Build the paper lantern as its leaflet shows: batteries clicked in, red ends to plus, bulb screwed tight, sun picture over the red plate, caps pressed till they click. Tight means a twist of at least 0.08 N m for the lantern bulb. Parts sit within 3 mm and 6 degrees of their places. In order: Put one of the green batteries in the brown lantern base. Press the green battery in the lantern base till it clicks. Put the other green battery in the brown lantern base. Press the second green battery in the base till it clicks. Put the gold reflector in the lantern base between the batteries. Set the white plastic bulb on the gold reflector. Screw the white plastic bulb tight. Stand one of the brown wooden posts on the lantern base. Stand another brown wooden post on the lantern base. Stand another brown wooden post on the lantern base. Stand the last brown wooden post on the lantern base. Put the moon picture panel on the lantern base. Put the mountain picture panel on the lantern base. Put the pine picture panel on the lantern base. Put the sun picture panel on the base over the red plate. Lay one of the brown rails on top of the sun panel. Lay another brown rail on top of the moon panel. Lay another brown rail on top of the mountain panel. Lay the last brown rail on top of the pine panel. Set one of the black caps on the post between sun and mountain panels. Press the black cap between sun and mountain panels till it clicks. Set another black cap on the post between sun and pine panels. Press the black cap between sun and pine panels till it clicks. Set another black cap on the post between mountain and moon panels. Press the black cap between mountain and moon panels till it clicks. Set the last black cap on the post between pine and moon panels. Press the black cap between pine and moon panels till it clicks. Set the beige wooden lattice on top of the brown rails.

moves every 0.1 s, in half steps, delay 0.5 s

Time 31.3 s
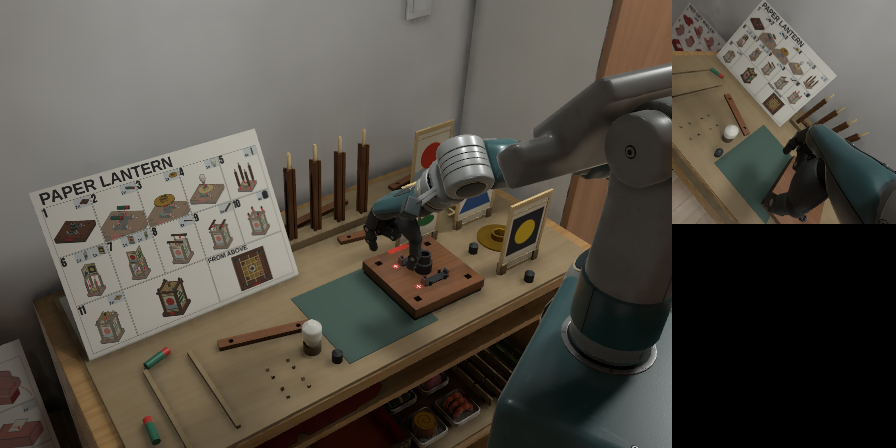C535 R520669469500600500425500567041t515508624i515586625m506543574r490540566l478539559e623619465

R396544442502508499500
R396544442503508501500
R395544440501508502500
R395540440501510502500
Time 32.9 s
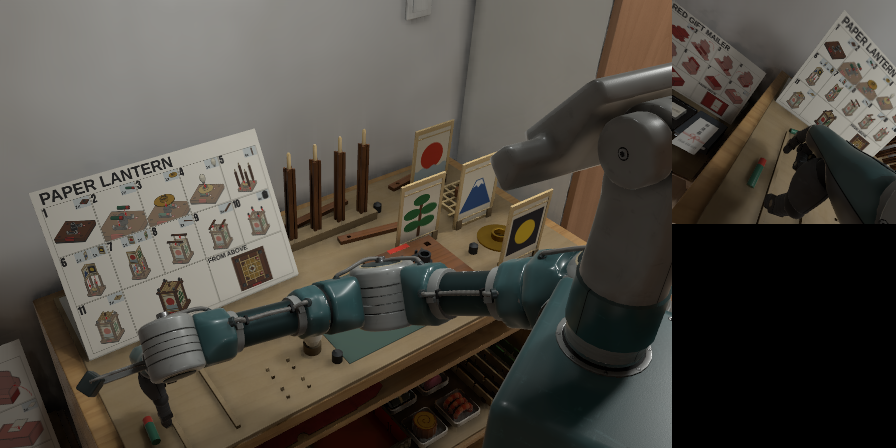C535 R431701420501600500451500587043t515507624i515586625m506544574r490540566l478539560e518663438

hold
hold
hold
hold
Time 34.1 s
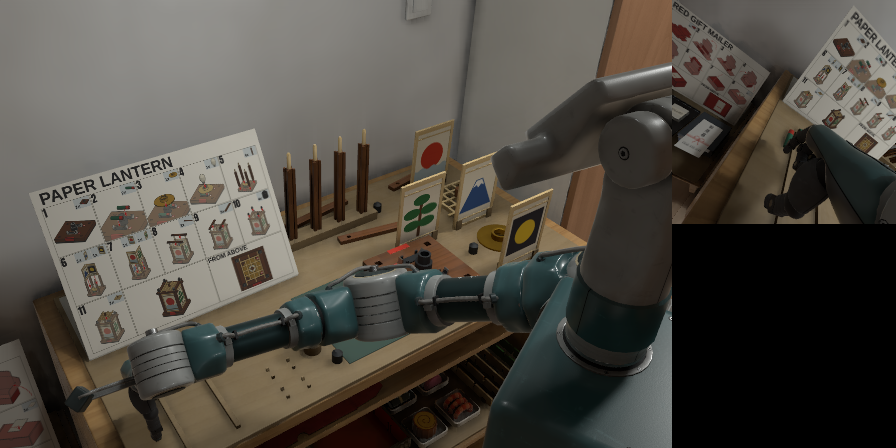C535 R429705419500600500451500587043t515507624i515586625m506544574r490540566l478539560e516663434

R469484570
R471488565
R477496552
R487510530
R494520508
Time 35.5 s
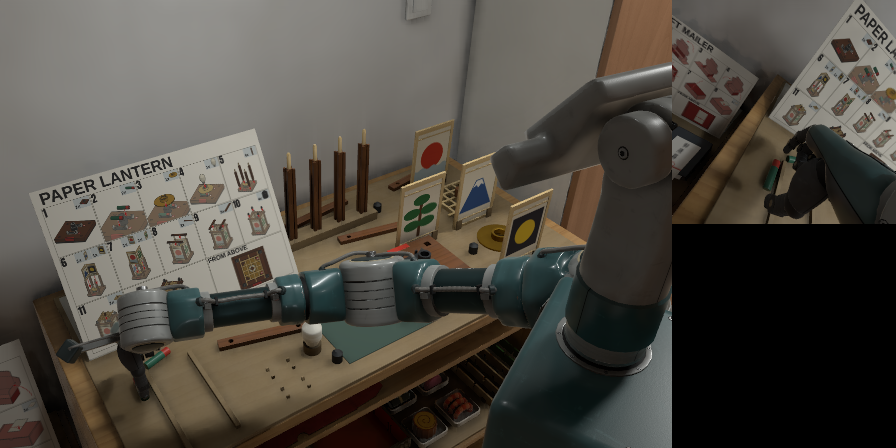C535 R420705439500600500452500588043t515507624i515586625m506544574r490540566l478539560e514658435

R501504497
R501500497
hold
Rt500503500i500497500
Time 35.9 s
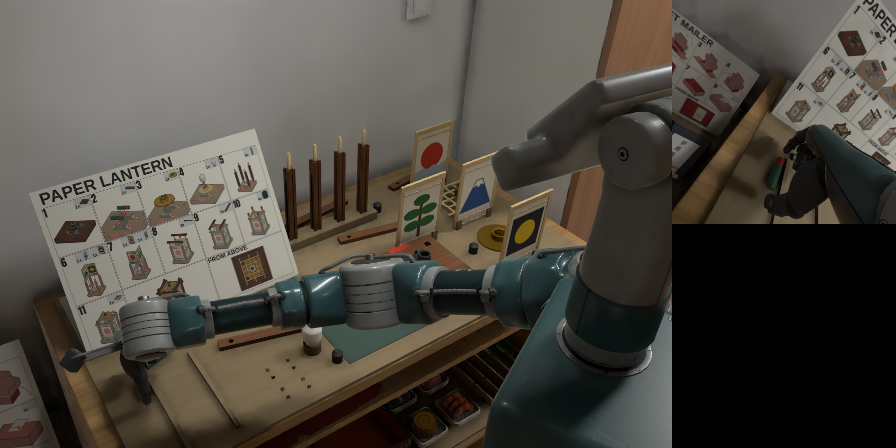C535 R420710440501600501452500588043t515507624i515586625m506544574r490540566l478539560e514659435

Rt500506500i500494500
hold
Rt500504500i500495500
Rt500503500i500495500
Rt500503500i500495500
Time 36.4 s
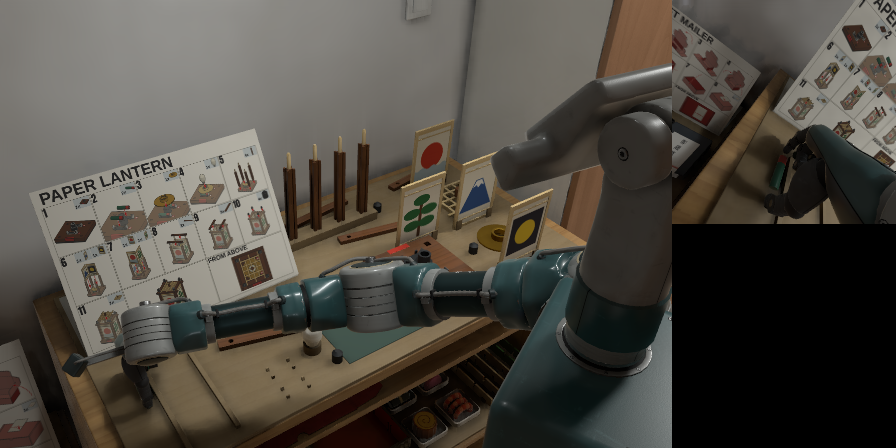C535 R420712440500600501452500588043t515508624i515586625m506544574r490540566l478539560e514660434

Rt500503500i500495500
Rt500502500i500498500
Rt501509499i501492499m500500498r500500498l501500498
Rt501516498i501486498m500500497r500500497
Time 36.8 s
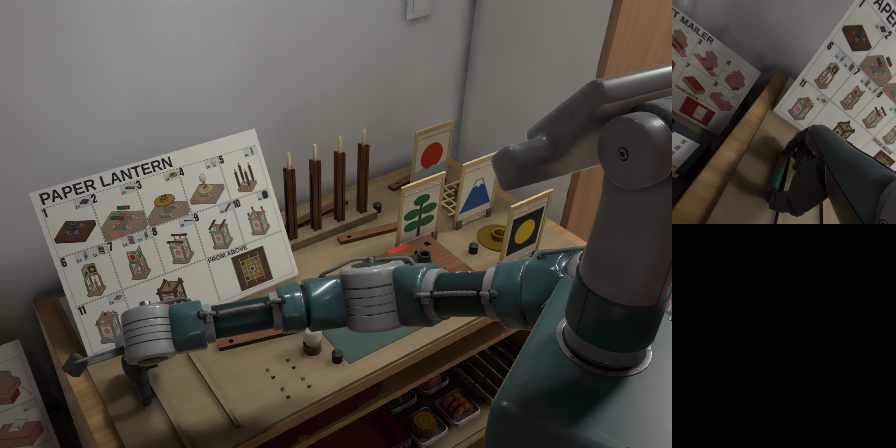C535 R420712440500600501452500588033t515514624i515579625m506544574r490540566l478539560e514660434

R501494497t501517497i501484497m500500497r500500497l501500497
R501472497t501518497i501482497m500500497r500500497
R502442499m500500497r500500497l500500498
R509414503500498500500m500500497r500500497l500500498
R525400511500492500500m500500497r500500497l500500498
R557422525500478500500e550484574
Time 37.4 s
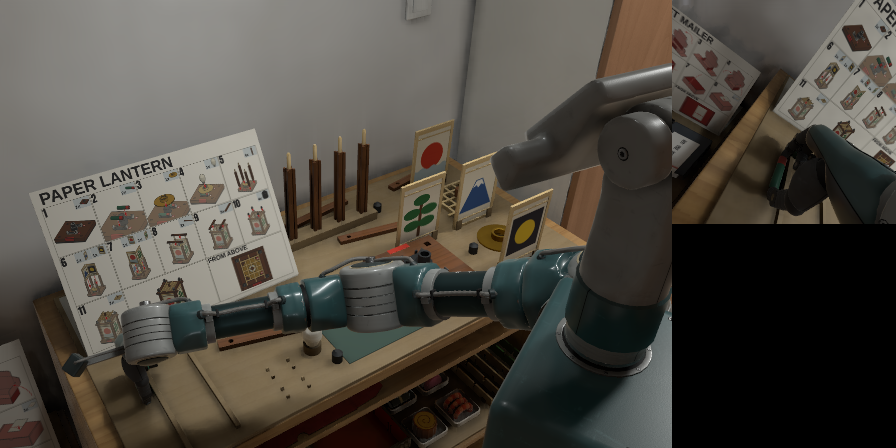C535 R420712440500600501452500588029t515516624i515576625m506544572r490540564l479539558e514660434

R590454541500466500500m500500497r500501497l500501498e589500596
R610482552500462500500e615510598
R613494553500460500500m500500497l500501498
R612500551499458498500
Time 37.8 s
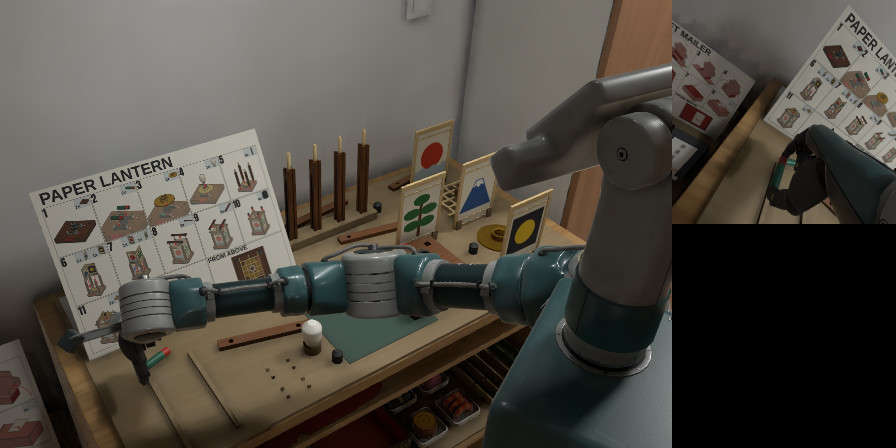C535 R421698440500600501451499587029t515516624i515576625m506544568r490540561l479540555e515657438

R611502549499458498500t500518497m500501498r500501499l500501499
R612502551500458500500
R612500551500458500500
R612500551497458499500i503482496r499501499e644456532
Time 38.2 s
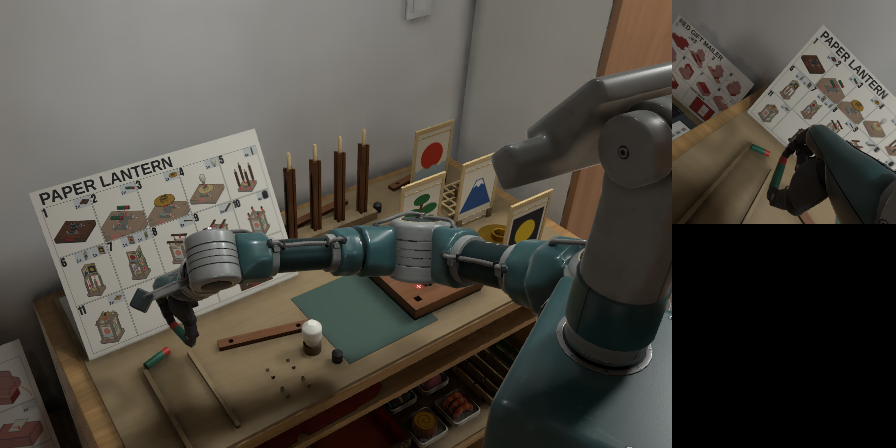C535 R440689450499600501431499573029t515516624i515576625m506544565r490541558l478540553e532656456

R610500552497458499500e640446520
R610500552500460500500e633440508
R610500552500460500500
R610500552498458501500
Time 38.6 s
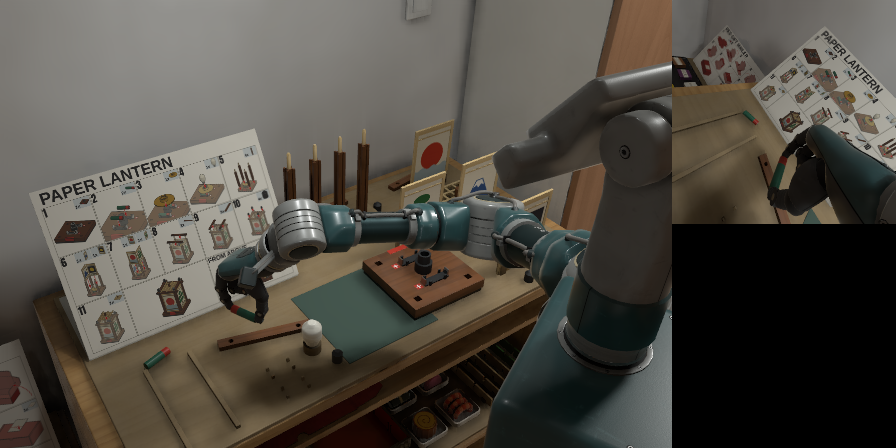C535 R465689461499600502412498548029t514516624i515576625m506545563r490541557l478542551e562655470

R611500553498458501500
R611500553498460501500
R611498553498460501500
R609498554498460501500
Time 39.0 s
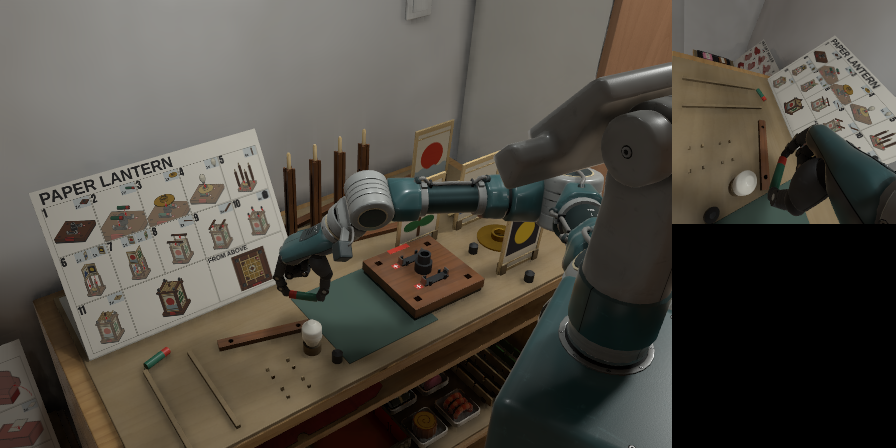C535 R489689472499600502402499519029t514516624i516575625m506545562r490542556l478542551e592644474

R609500554500460500500
R611502553500460500500t503518497r500501500
R606502551500460500500
R586514541500466500500
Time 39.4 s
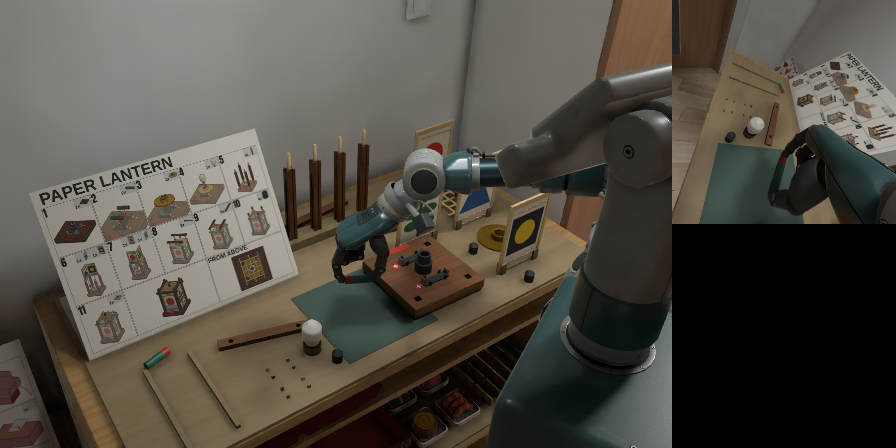C535 R513689483499600500401499488029t514516624i516575625m506545562r490542556l478542551e613631470

R563526530499476498500
R535536516499488498500
R512536504499496498500
R501522497
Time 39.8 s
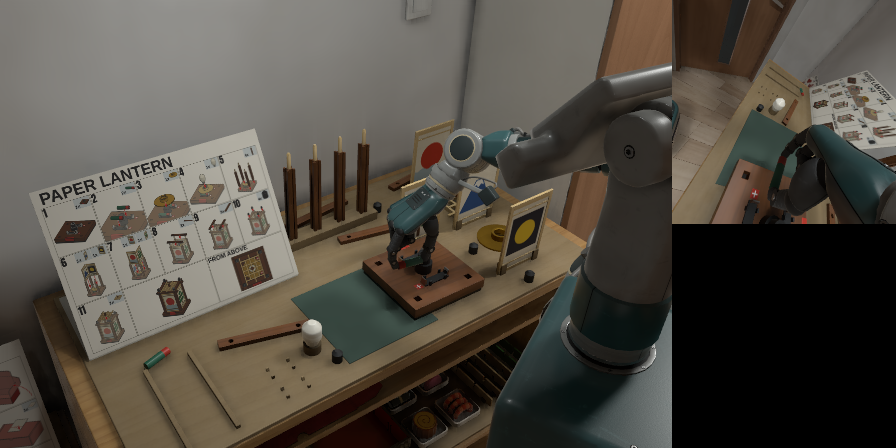C535 R537689495499600500408499460029t515516624i516575625m506545562r490543556l478542551e623620465

hold
R501500496
hold
hold
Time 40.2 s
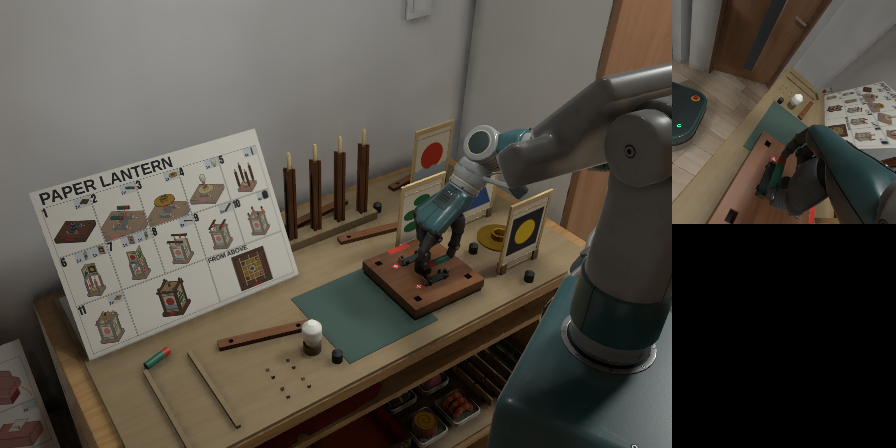C535 R548695501499600499416499446029t516516624i516575625m506545562r490543556l478542551e624620465

hold
R499500498
R500502500
R499506503502500499500
R500508500
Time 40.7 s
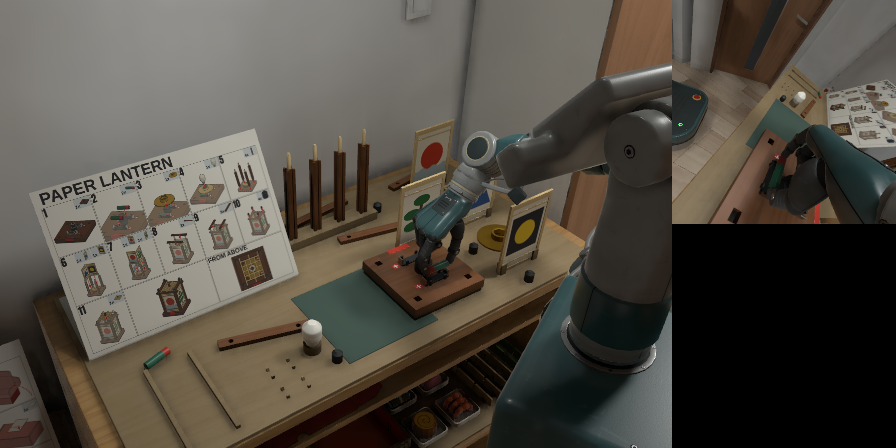C535 R548697501499600499416499446029t516516624i516575625m506545562r490543556l478542551e623621466

R500508500
R501508497
R501508497
R501508497
R501506497
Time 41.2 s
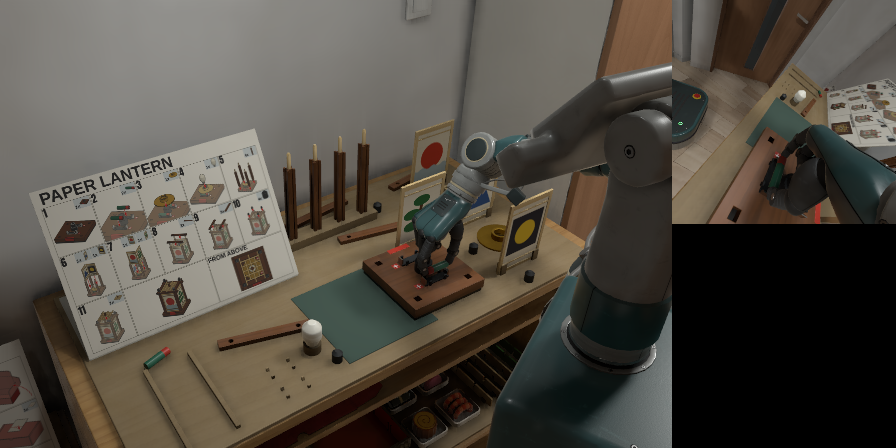C535 R548699501499600500416499446029t516516624i516575625m506545562r490543556l478542551e622621466

hold
R501498497
hold
hold
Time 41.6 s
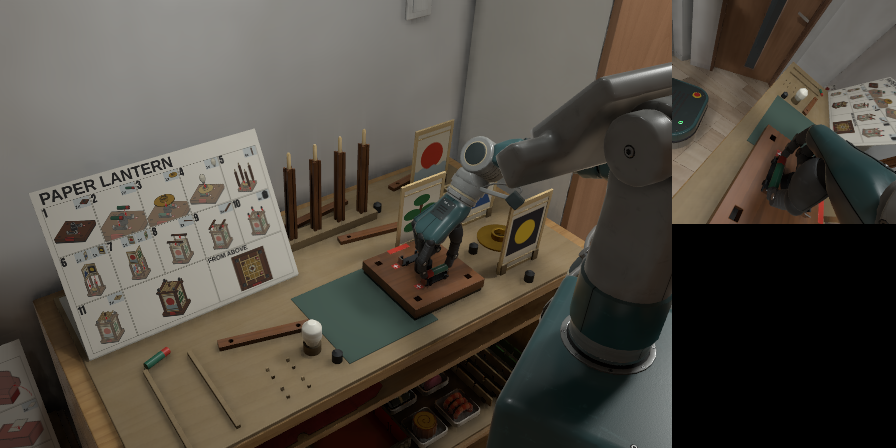C535 R548701501500600500416500446029t516516624i516575625m506545562r490543556l478542551e622622466

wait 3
Rt500510499i500490499
Rt500501500i500499500
Rt500499500i500501500
Rt500499500i500501500
Rt500498500i500502500
Rt500498500i500502500
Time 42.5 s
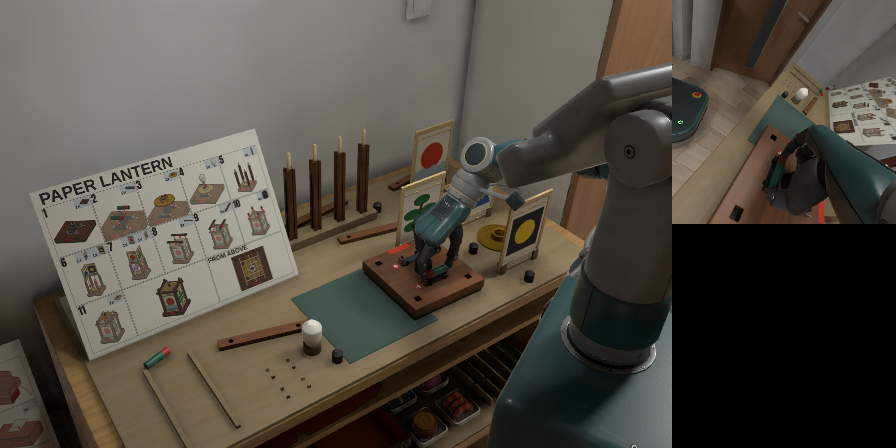C535 R548701501500600500416500446029t516516624i516575625m506545562r490543556l478542551e622622466

Rt500497500i500504500
Ri501503500
Rt500499500i500502500m500499503r500499502l500500501
Rm500499507r500498504l500498504
R499494498t500501500m500498507r500499503l500499503
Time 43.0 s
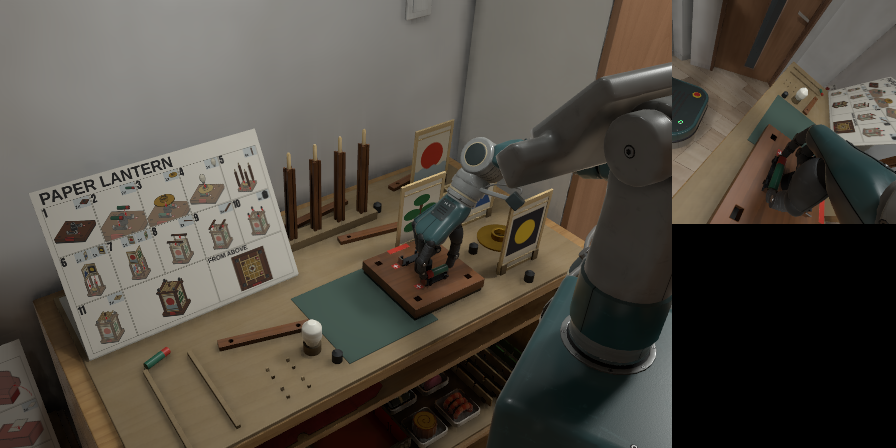C535 R548701501500600500416500446034t515513625i515578625m506545562r490543556l478542551e622622466

R499486498m500500506r500499506l501498505
R501480497501500497500m500500505l501499504
R503482497r500499505l501499504
R501486497502500499500m500500502r500500502
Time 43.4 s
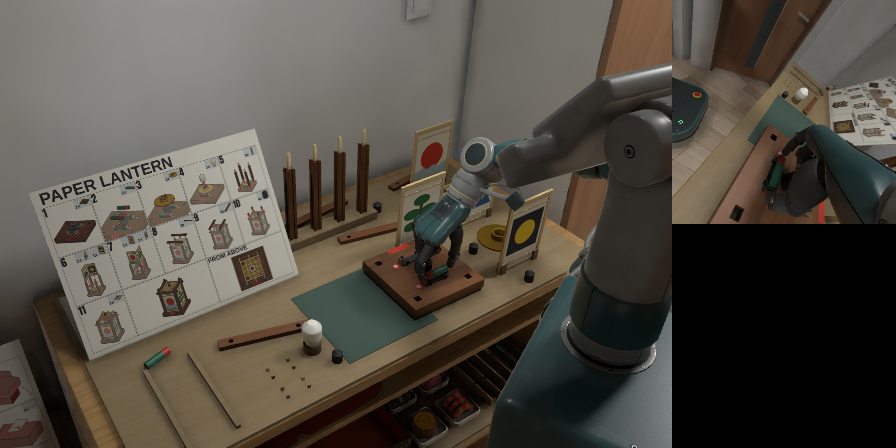C535 R548701501500600500416500446037t515511625i516581625m506544564r490542557l478541552e622622466

Rr500500502
hold
hold
Rt500505500i500495500
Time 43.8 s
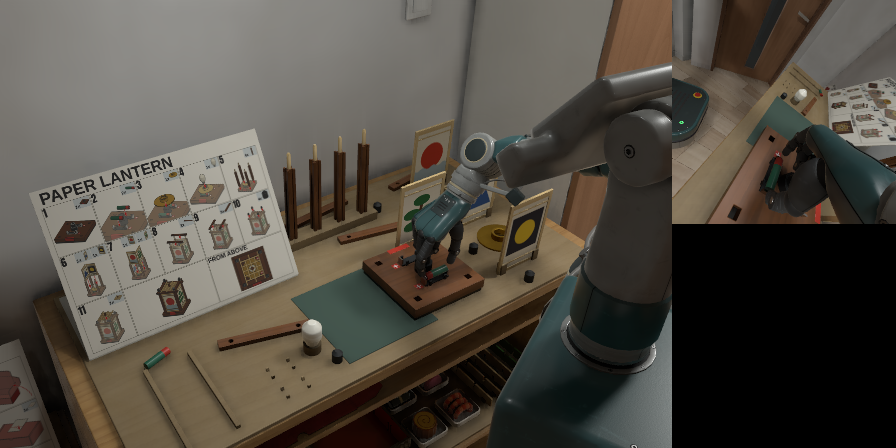C535 R548698501501600500416501446036t515512625i516581625m506543573r490541564l478539558e622622466

Rt500510500i500490500
Rt500511500i500488500
Rt500511500i500493500
Rt500503500i500495500
Rt499504500i499496500
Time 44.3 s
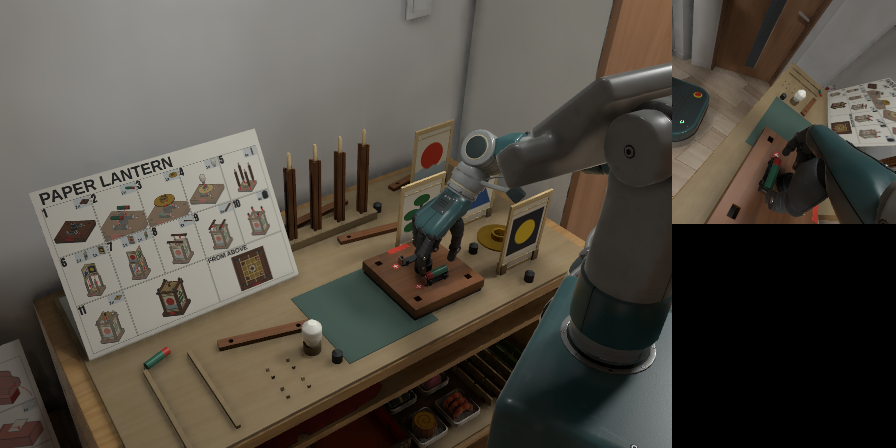C535 R548697502501600501416501446036t515512625i516581625m506543574r490540566l479539559e623621466

Rt500503499i500495499
Rt500502500i500498500
R501500497t500501500
R501504497
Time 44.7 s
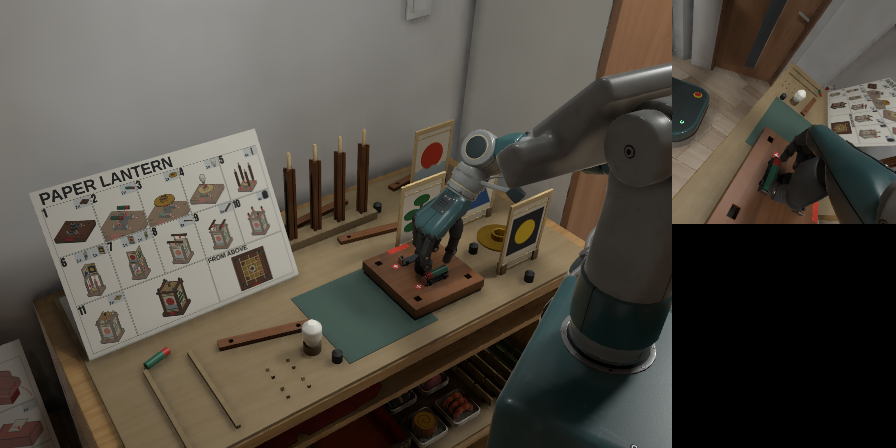C535 R548697501501600501416501446017t515524625i516570626m506543574r490540566l479539559e623621466

R499506498
R499508496
R501508496
R501508497
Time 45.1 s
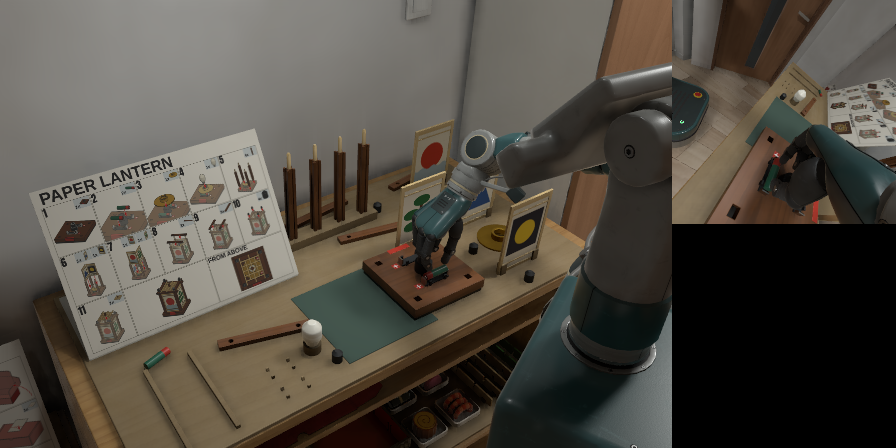C535 R548697501501600501416501446013t515527624i516566625m506543574r490540566l479539559e623621466

R501512497
R501514497i499500500
R501514497t500501500
R501514497i499501500
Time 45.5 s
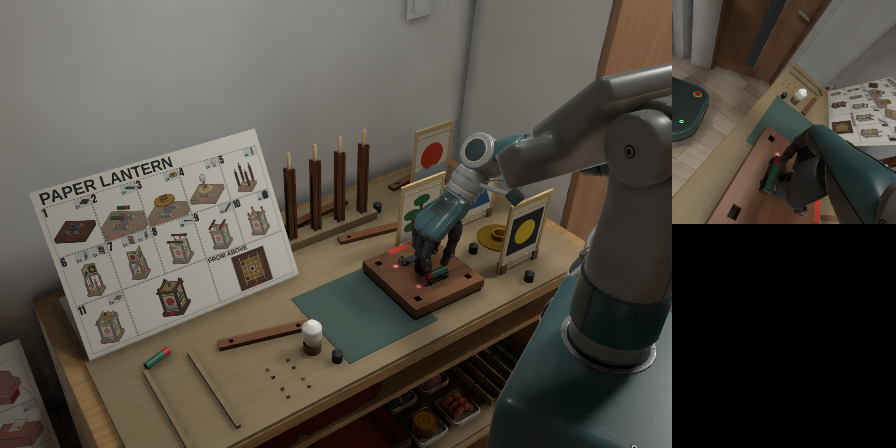C535 R548699501500600501416501446013t515527625i516566626m506543574r490540566l479539559e622622466

R502516499
hold
Rt500502499
hold
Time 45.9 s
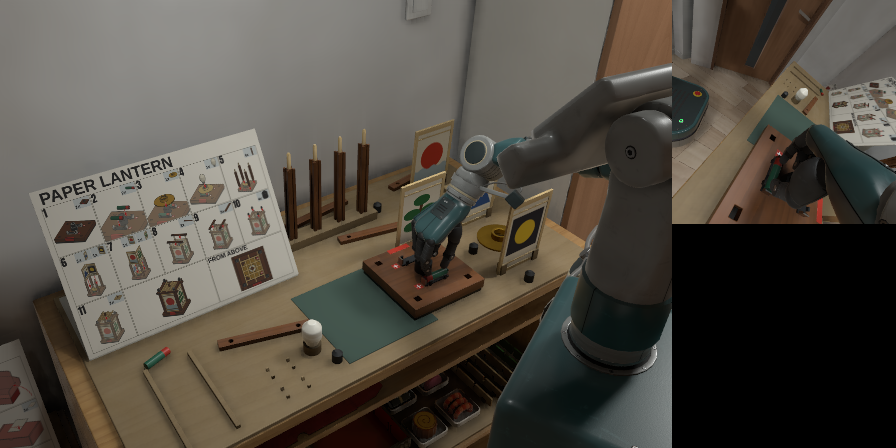C535 R548700501500600501416501446013t515527625i515566626m506543574r490540566l479539559e622622466

hold
R501488497t500496500i499508500
R495464491t500488500i499515500
R468462460502498499500t500484500i500518499
R437478431503494501500t500487500i500511500
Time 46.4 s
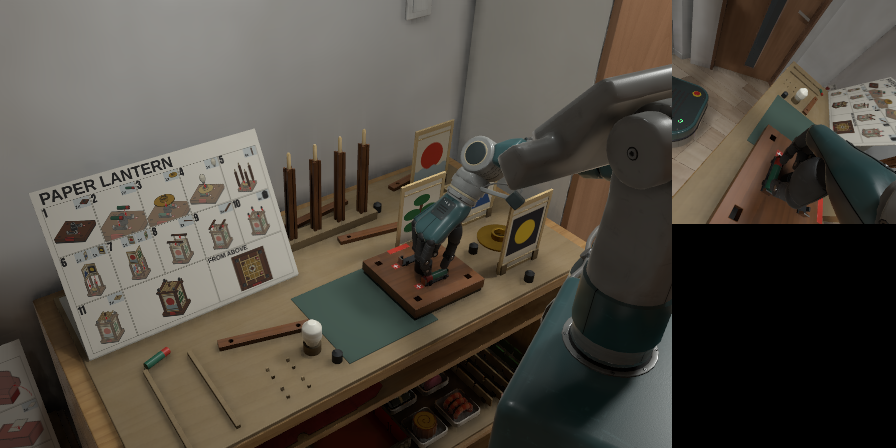C535 R548700501500600501416500446013t515526625i515566625m506543574r490540566l479539559e622622466

R407494430504494501500i501504500
R389500447503494503500
R380504458503494503500
R378506465503496503500
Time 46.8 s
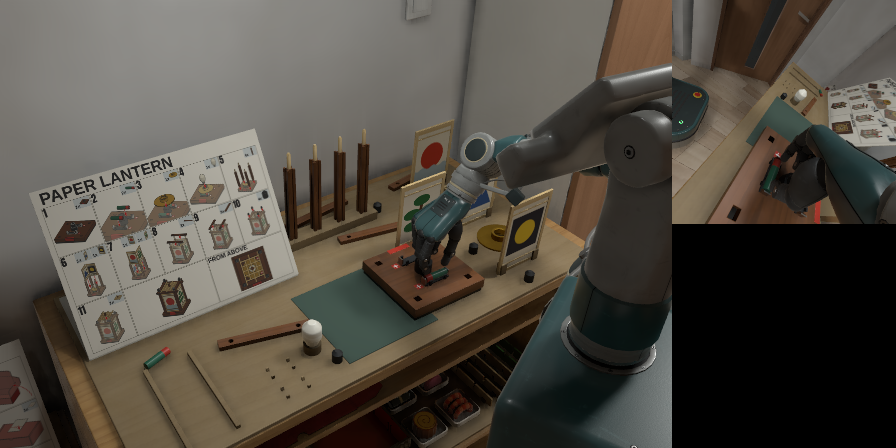C535 R547697501500600501416501446021t515523624i515573625m506543574r490540566l479539559e623621466

R377506466503496503500
R378504463503496503500e398558517
R378504463503494501500e394548510
R378504465503494503500e390538505
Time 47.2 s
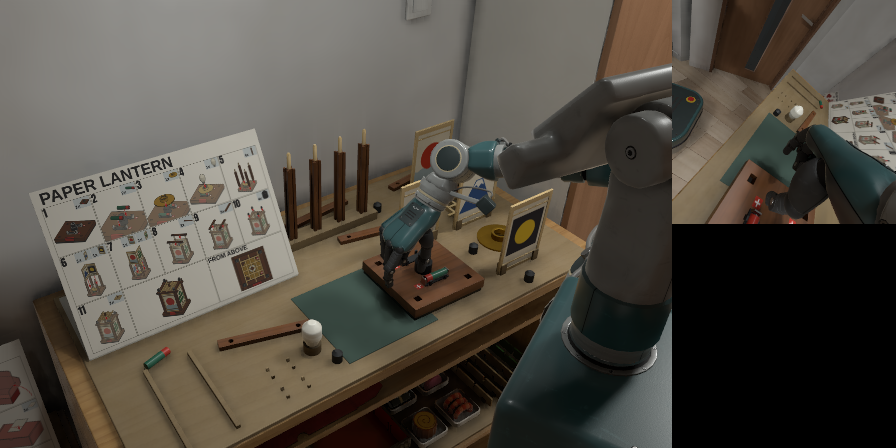C535 R529695488499600503418501443038t515510624i515584625m506543574r490540566l479539559e617627469

R380506464503496503500e389534497
R380506464505496503500
R378506465505494503500
R380506462503494503500
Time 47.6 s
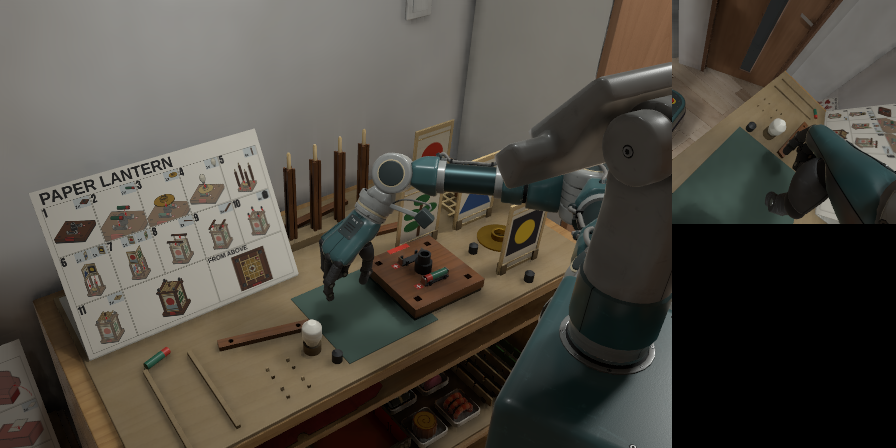C535 R502697482498600504420501440039t515510624i515584625m506543574r490540566l479539559e598643473

R380506458504494505500
R383506455504494505500
R385506448504494505500
R390506444504494505500e390488442
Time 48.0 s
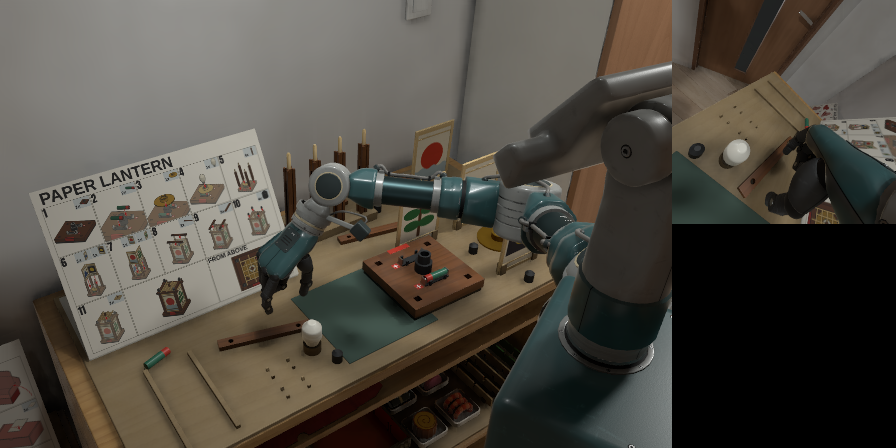C535 R475698475497600506422501437039t515510624i515584625m506543574r490540566l479539559e573650473

R404508448506494504500e402484440
R422512457506494504500e416488440
R451524474e444498451
R478532491
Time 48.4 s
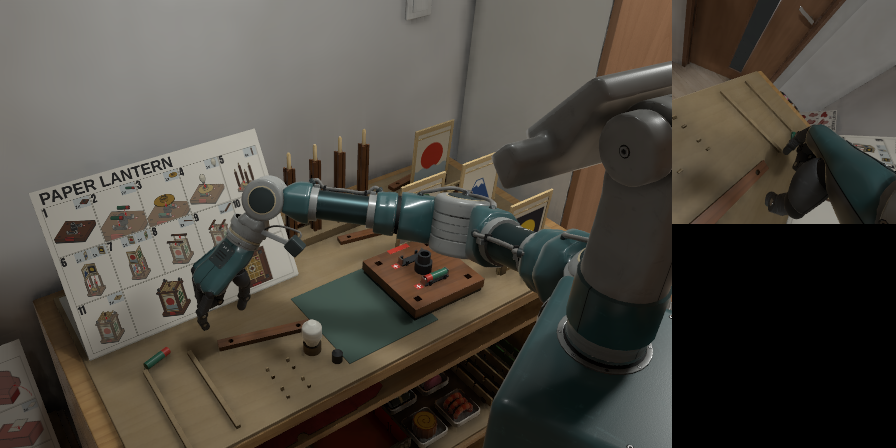C535 R448700467494600508425501433039t515510624i515584625m506543574r490540566l479539559e547652466

R496522499
hold
hold
hold
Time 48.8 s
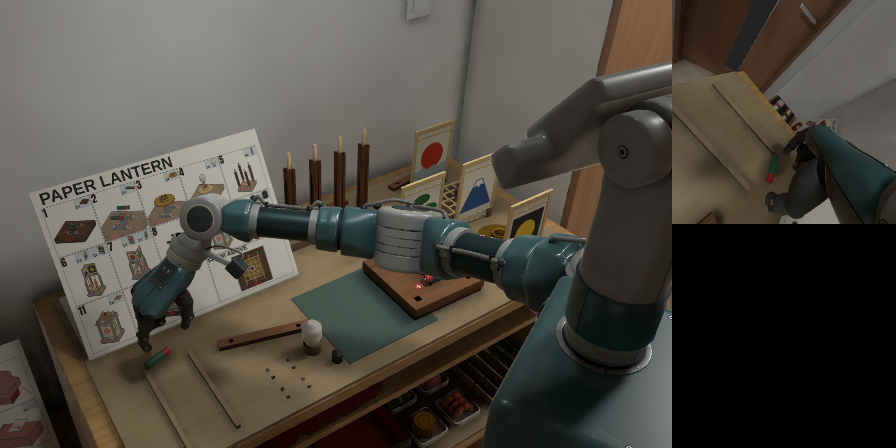C535 R427702456492599510429501430039t515510624i515584625m506543574r490540566l479539559e525650453

R502508499
R502514499
R501518497
R499518498
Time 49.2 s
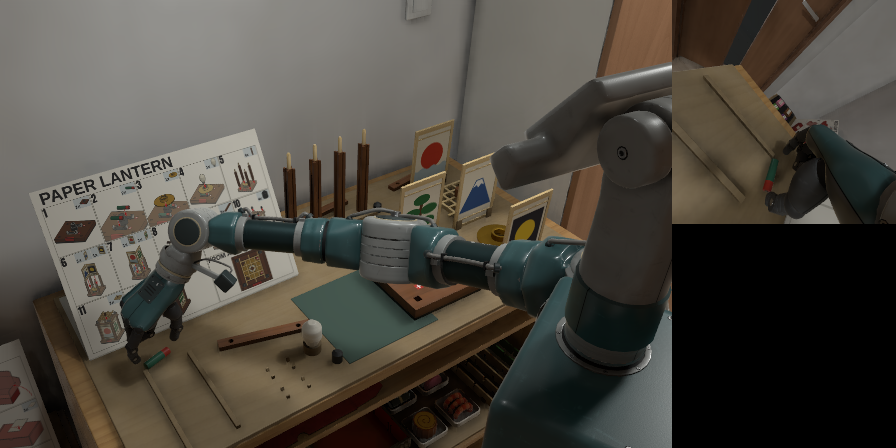C535 R424706455491599511429501430039t515510624i515584625m506543574r490540566l479539559e521651449

R500518500
R502514499501500502500
R502508499
hold
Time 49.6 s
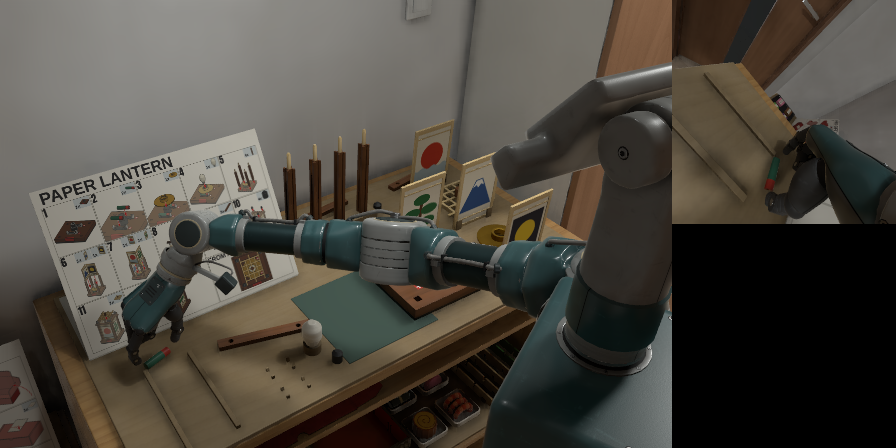C535 R424708456491599511429501430039t515510624i515584625m506543574r490540566l479539559e521651449

hold
hold
hold
hold
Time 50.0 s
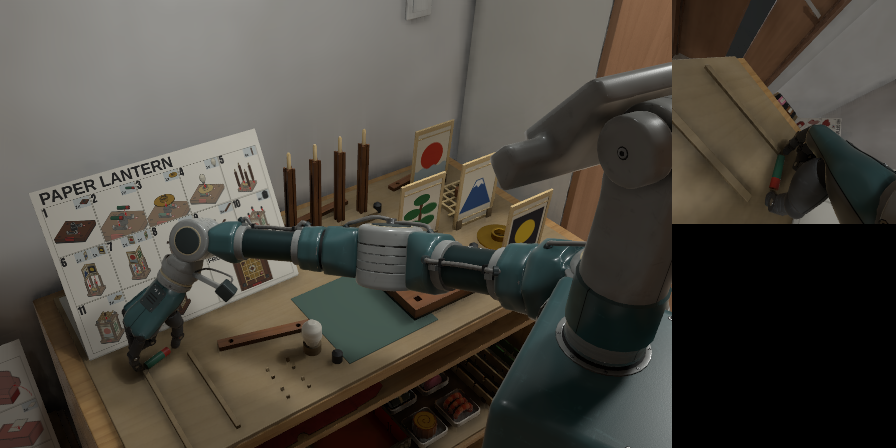C535 R423712456491599511429501430039t515510624i515584625m506543574r490540566l479539559e520652447

R503496495
hold
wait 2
Rt500506500i500494500
R503498497
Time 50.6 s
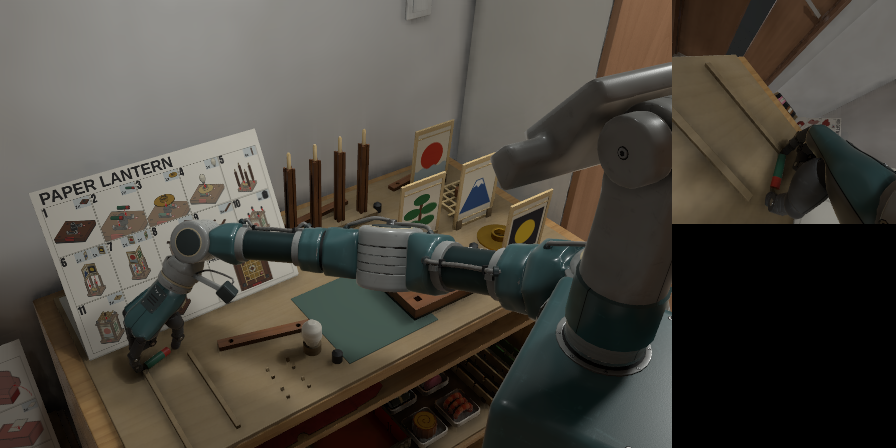C535 R423712456490599511429501430039t515510624i515584625m506543574r490540566l479539559e520653447

Ri500495500
Rt500504500i500495500
Rt500501500i500498500
Rt501508499i501492499m500500499r500500498l500500499
Rt501515498i501486498m500500497r500500497l501500497
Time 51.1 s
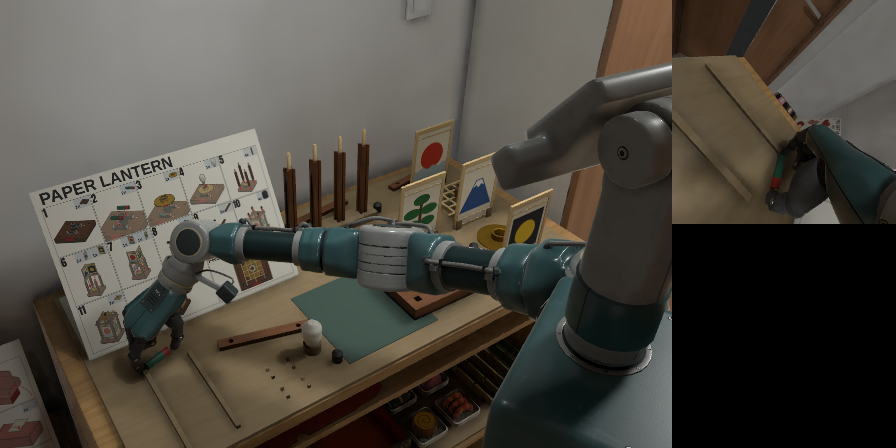C535 R423712456490599511429501430034t515513624i515580625m506543574r490540566l479539559e520653447

Rt501517498i501484498r500500497
R501492497t501518497i502482497m500500497r500500497l501501497
R503482497i502482497m500500497r500500497
R503478497m500500497r500500497l500500498
Rm500500497r500500497l500500498
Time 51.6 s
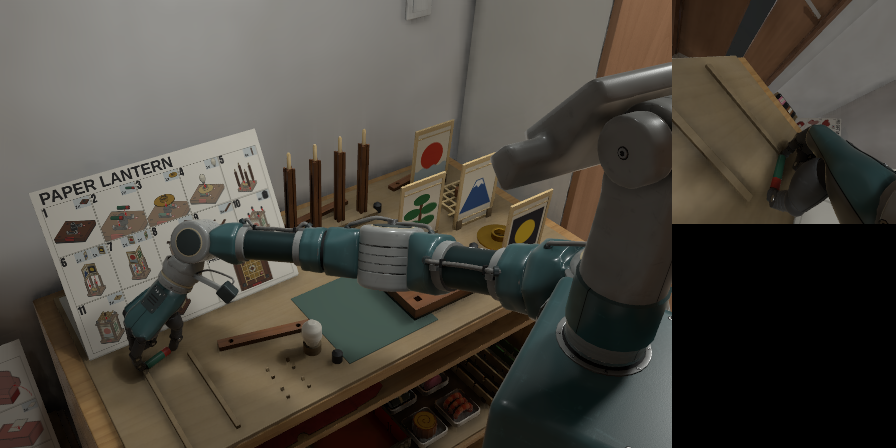C535 R423712456490599511429501430030t515515624i515577625m506543574r490540566l479539559e520653447

hold
Rm500500497r500501497l500501498
hold
R501494497m500500497l500501498
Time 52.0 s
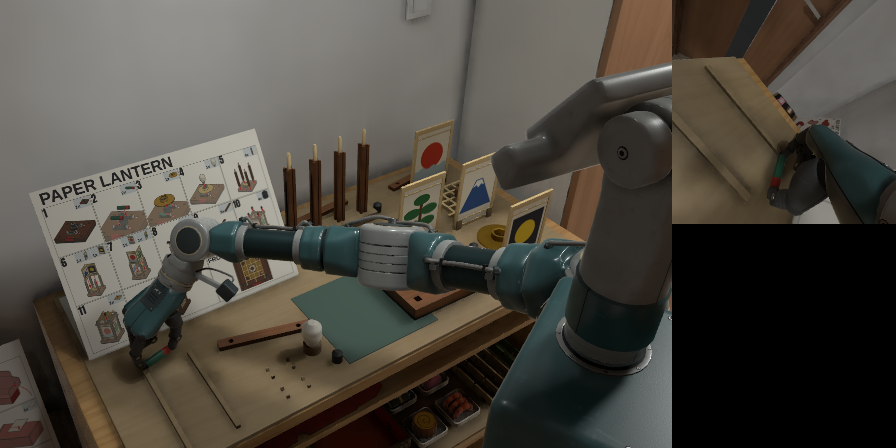C535 R423711456490599511429501430028t515517624i516576625m506544570r490540562l479540555e521652448

R501480497e494478496
R503462495m500501498r500501499l500501499e494460496
R503450497e495452497
R503450497e495454497
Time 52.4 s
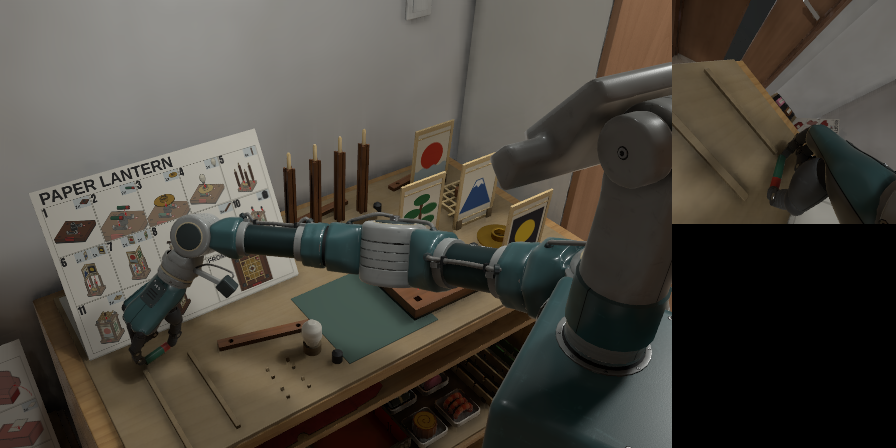C535 R424709456490599511429501430028t515517624i515576625m506544566r490541558l478540553e521652448

R501454497r499501499e494454496
R501464497e493458492
R503482495e494476494
R503496495
